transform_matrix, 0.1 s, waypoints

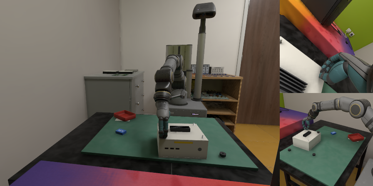R 686 -79 758, 0 0 -100, 100 -5 0, 12, tips 14 28 104, 20 51 105, 6 53 104. Base. Camera 1182 -65 1010, -96 -19 -21, -20 98 0
matrix: 0.050 0.999 -0.004 0.686 0.999 -0.050 -0.001 -0.079 -0.001 -0.004 -1.000 0.758; gripper: 0.012; thumb: 0.014 0.028 0.104; index: 0.020 0.051 0.105; middle: 0.006 0.053 0.104
base: 0.000 0.000 0.000

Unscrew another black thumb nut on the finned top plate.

matrix: 0.050 0.999 -0.003 0.687 0.999 -0.050 0.001 -0.079 0.001 -0.003 -1.000 0.758; gripper: 0.000; thumb: 0.014 0.036 0.102; index: 0.019 0.048 0.104; middle: 0.006 0.048 0.103
